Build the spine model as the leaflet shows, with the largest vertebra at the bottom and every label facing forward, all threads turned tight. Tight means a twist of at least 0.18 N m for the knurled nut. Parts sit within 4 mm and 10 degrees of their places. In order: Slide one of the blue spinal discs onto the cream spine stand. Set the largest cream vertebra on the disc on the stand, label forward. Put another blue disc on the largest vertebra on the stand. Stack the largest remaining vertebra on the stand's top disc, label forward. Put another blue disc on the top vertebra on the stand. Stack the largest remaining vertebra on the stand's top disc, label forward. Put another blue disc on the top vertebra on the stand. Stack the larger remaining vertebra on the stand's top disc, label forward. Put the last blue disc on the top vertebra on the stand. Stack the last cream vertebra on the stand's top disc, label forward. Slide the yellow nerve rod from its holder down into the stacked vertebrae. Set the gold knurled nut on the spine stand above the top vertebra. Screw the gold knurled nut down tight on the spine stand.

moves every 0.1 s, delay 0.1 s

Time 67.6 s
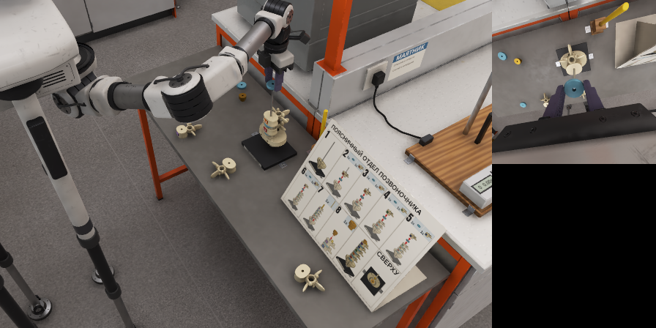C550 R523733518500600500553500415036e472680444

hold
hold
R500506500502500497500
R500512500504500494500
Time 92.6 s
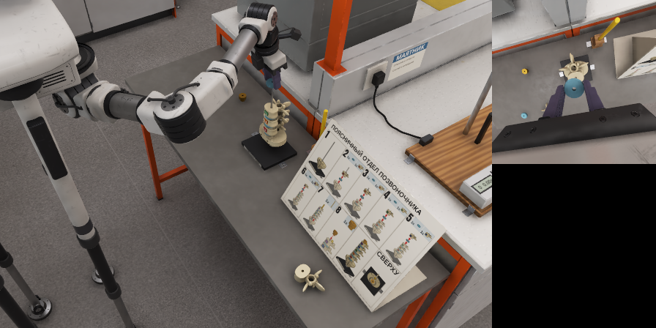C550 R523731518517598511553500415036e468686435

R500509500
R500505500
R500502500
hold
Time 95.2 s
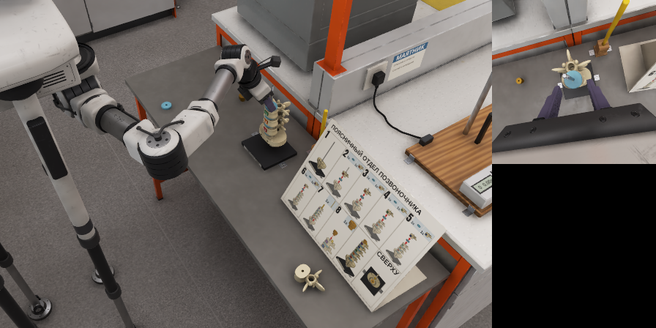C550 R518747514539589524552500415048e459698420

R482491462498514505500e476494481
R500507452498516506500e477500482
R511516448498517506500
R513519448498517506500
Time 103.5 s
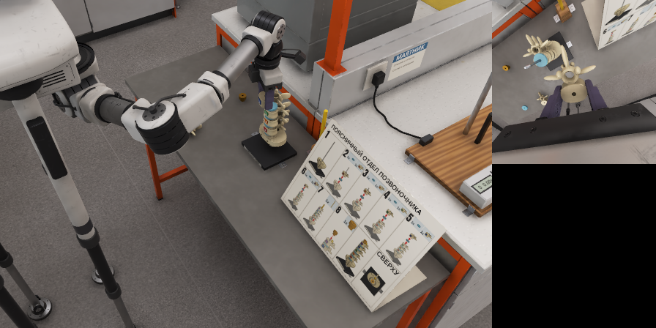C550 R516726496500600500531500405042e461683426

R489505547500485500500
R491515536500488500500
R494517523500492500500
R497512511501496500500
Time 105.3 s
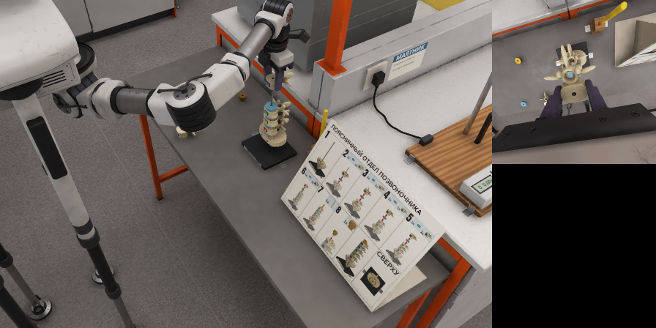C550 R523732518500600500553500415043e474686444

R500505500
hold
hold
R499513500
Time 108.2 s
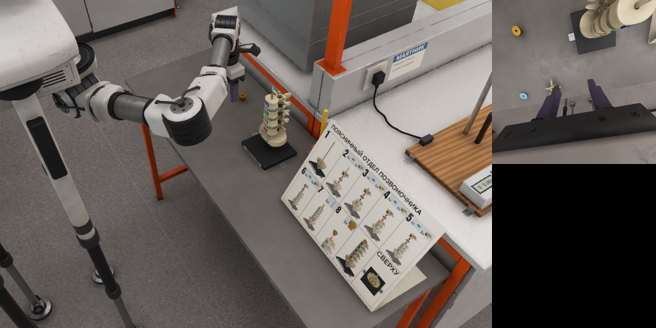C550 R488749527500600500553500415052e472691437

R461524533
R461523533500499500503
R460524532
R460524532
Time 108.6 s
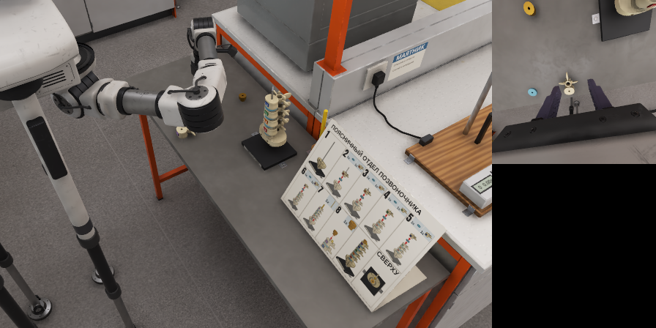C550 R472759541500600499554499416053e478692449

R461524532
R461523532e513514545
R460523532
R460523532501499501500
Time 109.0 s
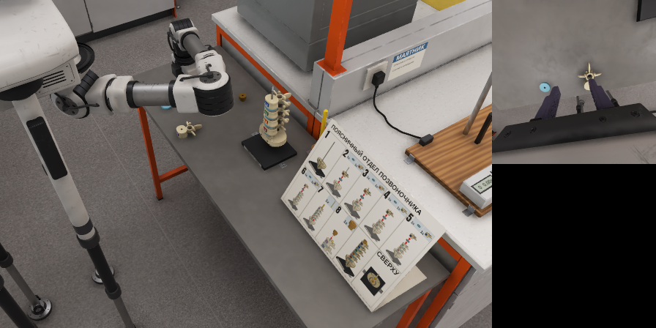C550 R455770554500600499554499416055e484696468

R461524532
R462525532
R465527529
R476527519
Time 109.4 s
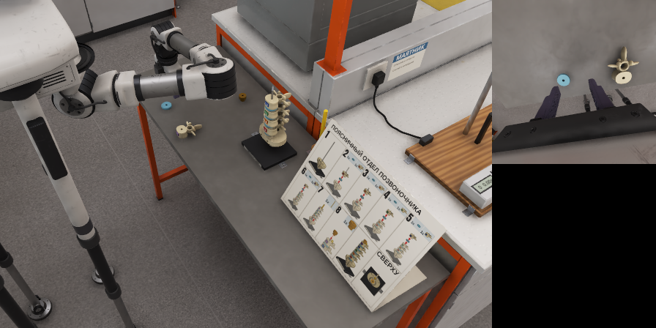C550 R439780567500600500555500416055e486703489

R488525509
R496516503
R499506501
hold
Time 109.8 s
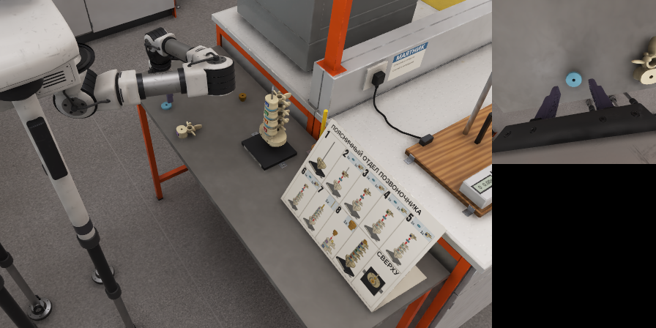C550 R434789571500600500555500416055e485709499

hold
hold
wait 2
R499512500
R499525500
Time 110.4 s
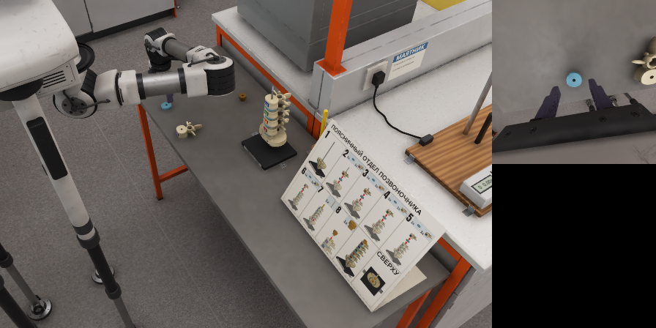C550 R434789571500600500555500416055e485709499

R499527500
R500521500
R500512500
R500505500
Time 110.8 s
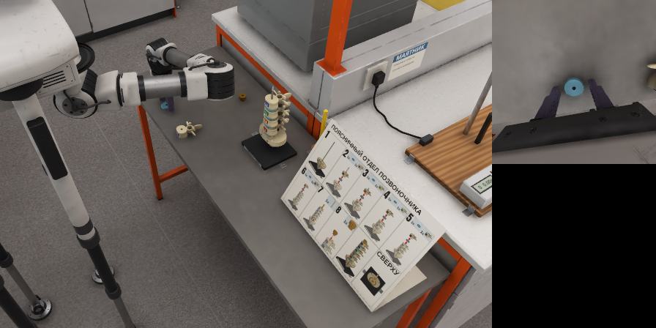C550 R434799571500600500555500416055e484714501

R500501500
hold
R500500500500500500497
hold
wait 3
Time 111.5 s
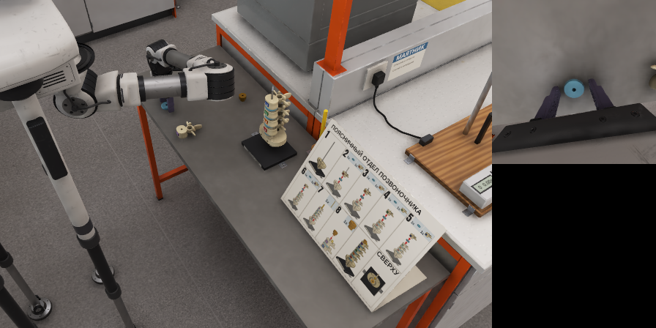C550 R434799571500600500555500416055e484715501

R500500500500500500497
hold
R500500500500500500497
hold
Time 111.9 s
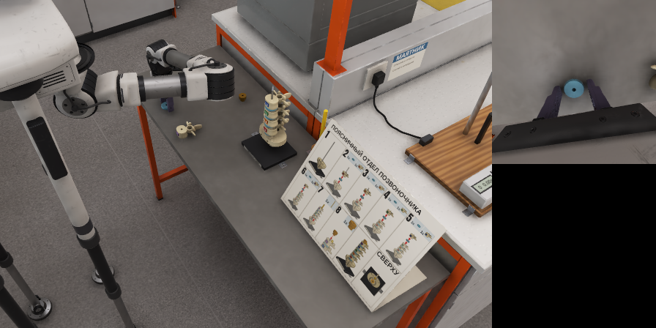C550 R434799571500600500555500416046e484715501

R500500500500500500497
hold
R500500500500500500497
hold
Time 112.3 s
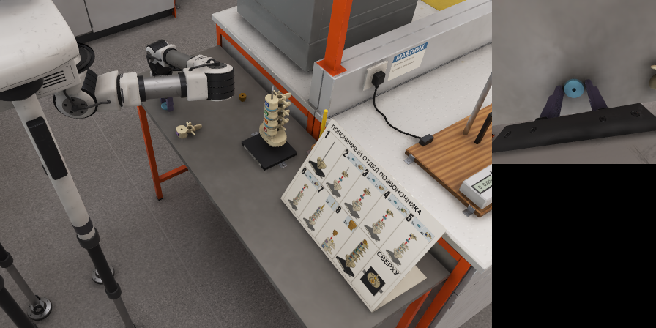C550 R434799571500600500555500416043e484715501

R500500500500500500497
hold
R500500500500500500497
hold
R500500500500500500497
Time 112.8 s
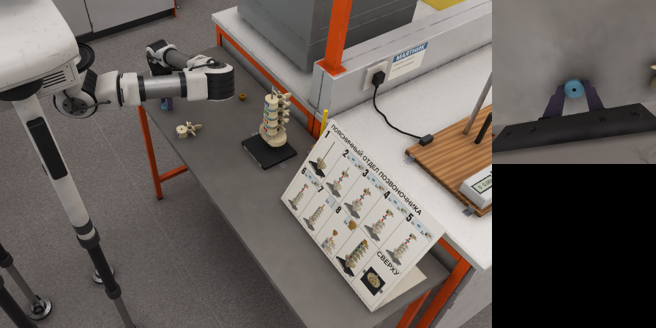C550 R434799571500600500555500416036e484715501

hold
R500500500500500500497
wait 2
R502486499
R505471497
R514461491
R523460484
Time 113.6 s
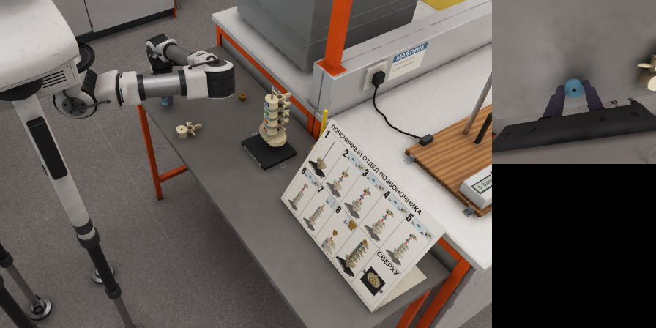C550 R435792570500600500555501416036e485711499

R532463478e502478458
R537467475e500483452
R539470473
R539471473499501500500
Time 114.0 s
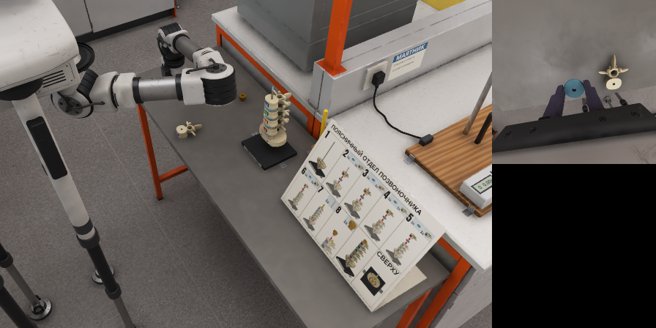C550 R449777561500600501555501416036e486702483

R539471473
R539471474
R539470473
R539470473
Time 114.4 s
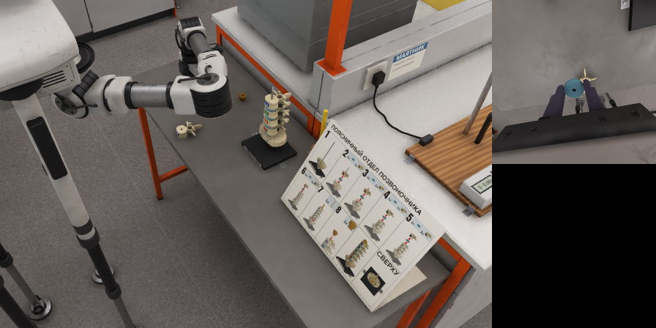C550 R465764550500600500554500416036e483695464

R539471473
R539471474500501500500
R539471474
R539471474
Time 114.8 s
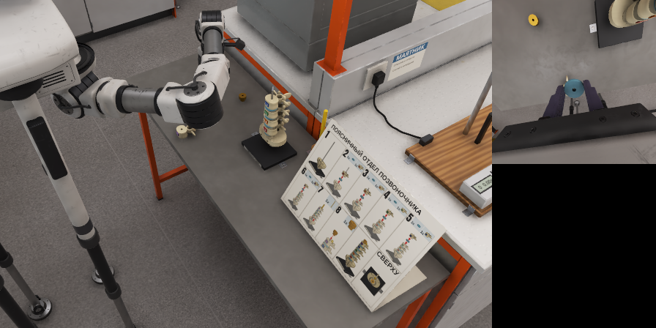C550 R482752539499600500553501415036e478690450

R539471473
R539470473e491494486
R539470473e492495488
R537472474
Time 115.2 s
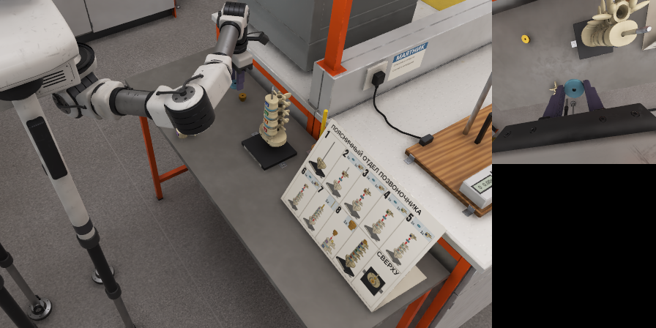C550 R498739527499600500553501415036e473686442

R532476479
R525482484
R516488489
R509493494500501499500
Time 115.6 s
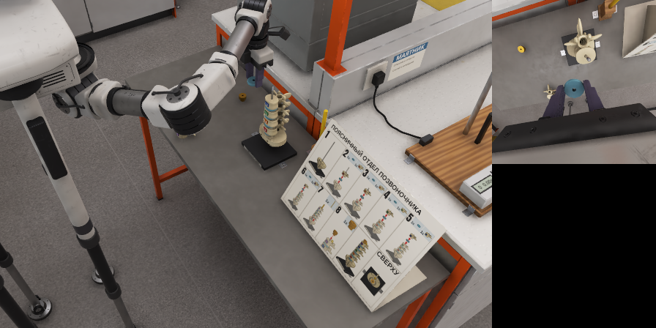C550 R510730519499600500553501415036e471684440

R504497497
hold
hold
hold
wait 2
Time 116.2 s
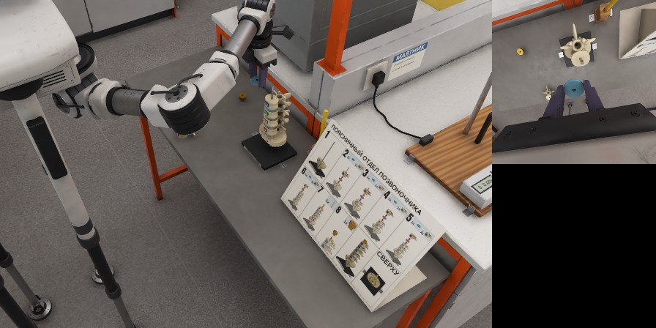C550 R512729518500600500553500415036e470683439

hold
R514501500500500500496
R527502500500500500509
R529504500
R522504499
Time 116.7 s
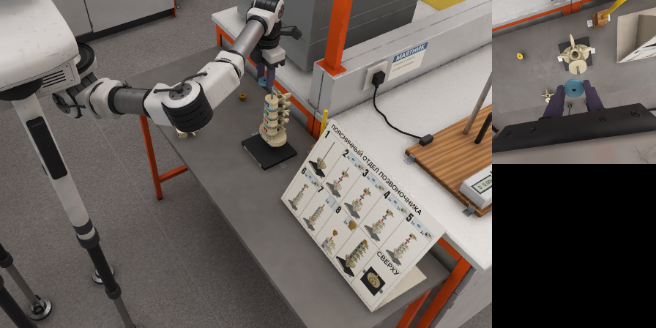C550 R519729518499600500553501415036e472684442

R512506499
R505508500
R501510500
R500510500
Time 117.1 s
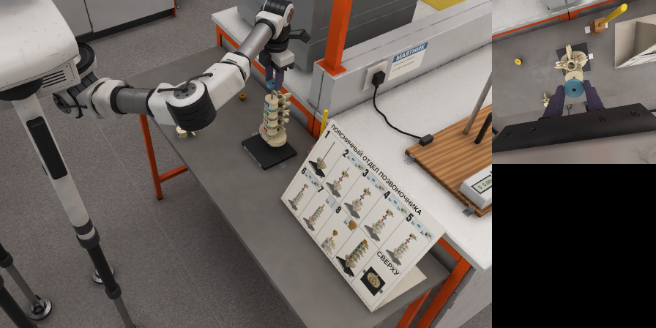C550 R524732518500600500553500415036e474686444

hold
R500502500
hold
hold
R500512500
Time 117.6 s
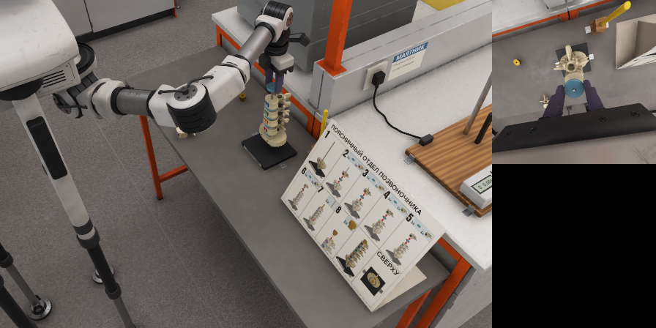C550 R523734518500600500553500415036e474687444

R500522500
R500522500
R500515500
R500509500
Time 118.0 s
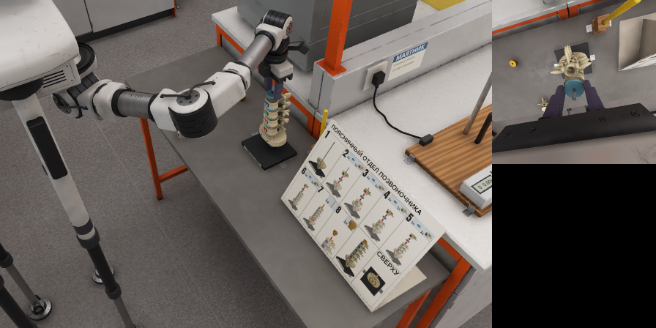C550 R523742518500600500553500415036e475691443

R500504500500500500512
R500501500
hold
R500500500
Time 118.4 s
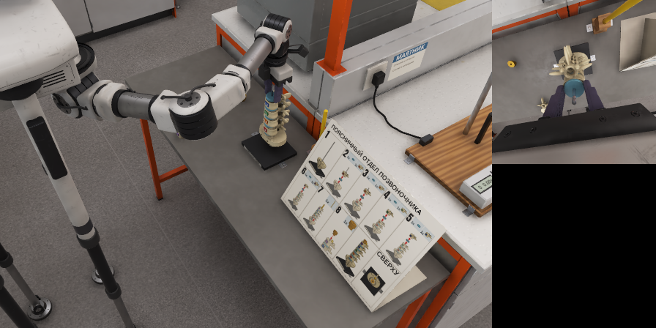C550 R523743518500600500553500415043e475691443

hold
hold
R491490495
R482478489
R472470484
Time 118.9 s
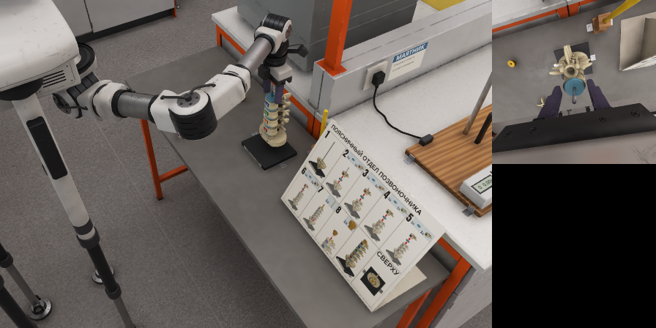C550 R522742517500600500553500415048e474690442

R464472484500501500509
R459493494
R457515506499501501500
R457530515
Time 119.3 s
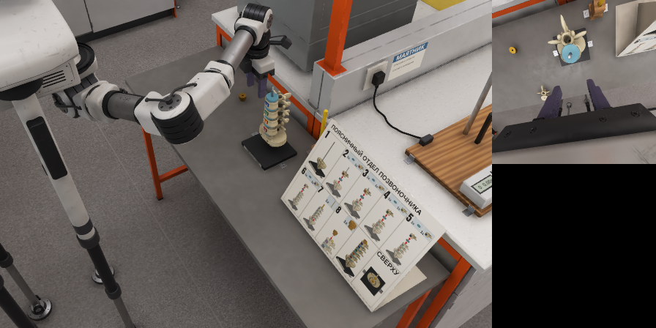C550 R508733512501600501552500415055e467685433

R458533518500501501500e503513498
R458534518
R459533517500501501500
R459533518500501501500
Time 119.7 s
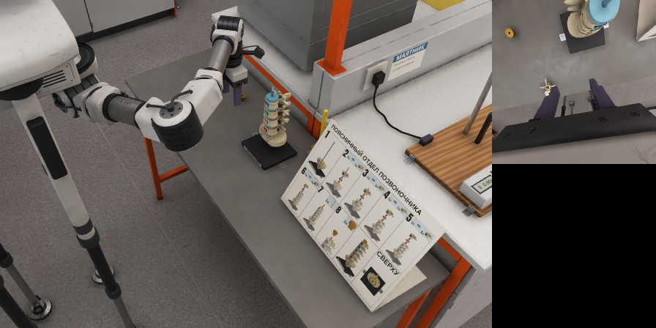C550 R491746518500600500551500414057e467689432

R459533518500501500500
R459534518501501500500
R459534518501501500500
R458533517500501500500
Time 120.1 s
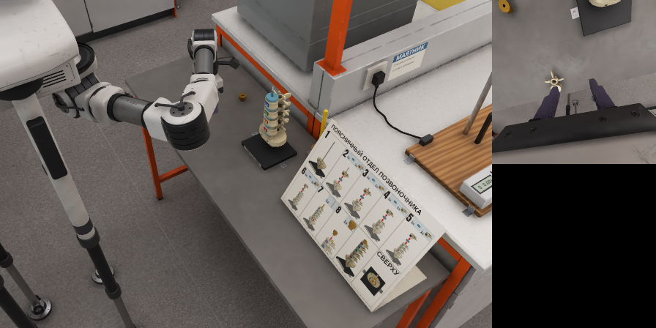C550 R473760526500600500549500413057e471693436

R459533517500501500500
R461534517500501501500e517521529
R464535515500501501500
R475533510
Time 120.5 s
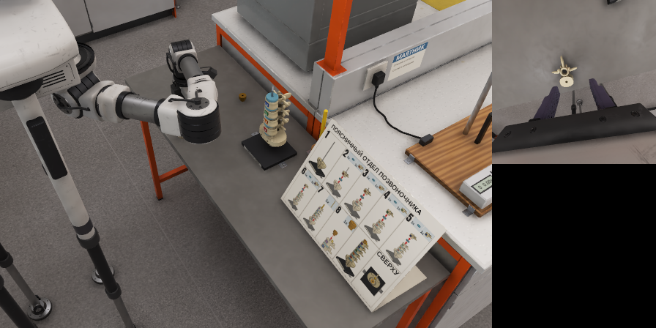C550 R456774533500600500548500412057e478699447

R488527505501501500500
R496516502
hold
hold
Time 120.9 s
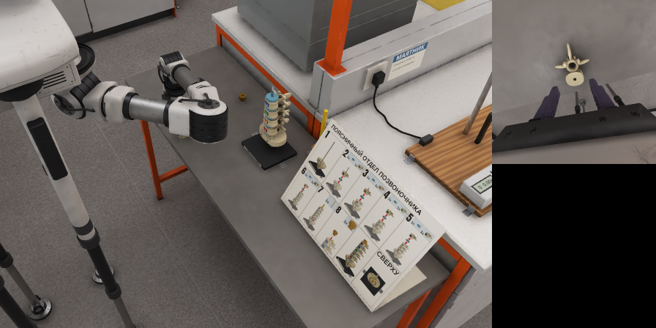C550 R449786536500600500547500412057e481706454

hold
hold
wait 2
R501511499500501500500
R501522498500503500500
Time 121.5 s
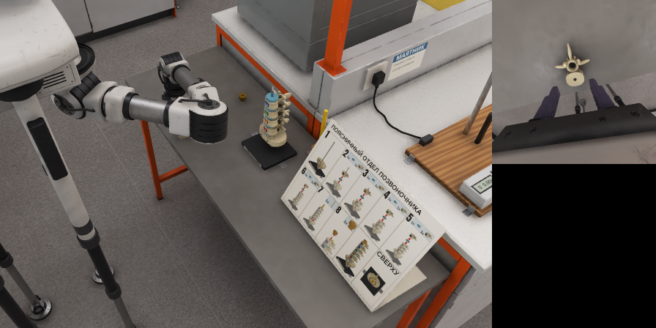C550 R450786536500600500547500412057e481706454

R501525499
R501522500
R501518500
R500515500
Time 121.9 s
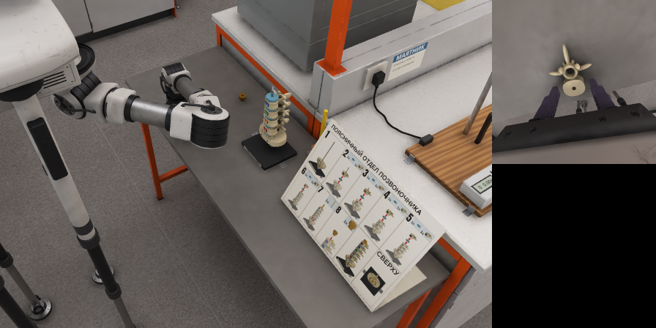C550 R450796535500600500545500410057e481711454

R500509500
R500504500
hold
hold
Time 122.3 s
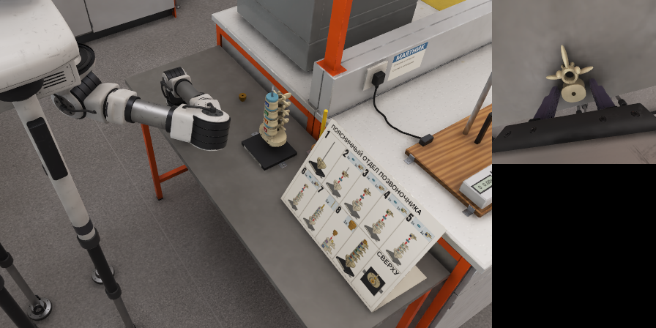C550 R450799535500600500545500411057e482714455

R500500500500500500497
hold
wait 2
R500500500500500500497
hold
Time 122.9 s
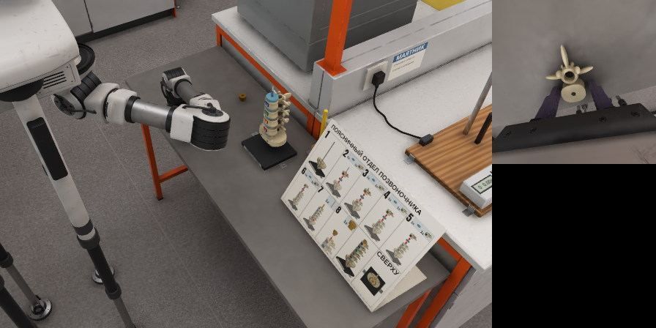C550 R450799535500600500545500410054e482714455

R500500500500500500497
hold
R500500500500500500497
hold
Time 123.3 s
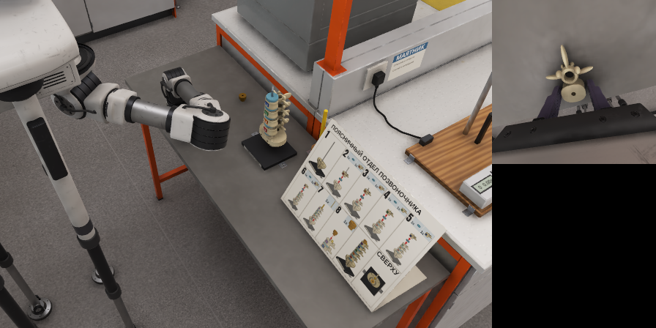C550 R450799535500600500545500410048e482714455

R500500500500500500497
hold
R500500500500500500497
hold
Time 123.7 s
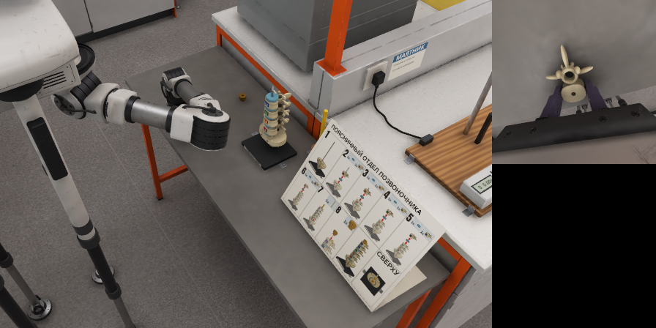C550 R450799535500600500545500410042e482714455

R500500500500500500497
hold
R500500500500500500497
hold
R500500500500500500497
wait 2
R501487500
R503472499
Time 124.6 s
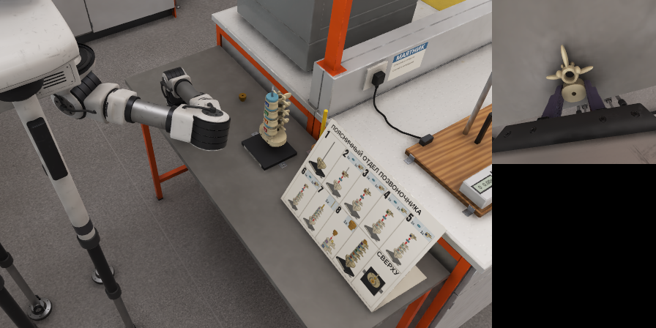C550 R450799535500600500545500410039e482714455

R509460497500499500500
R516455495
R523454493499498500500
R528456492
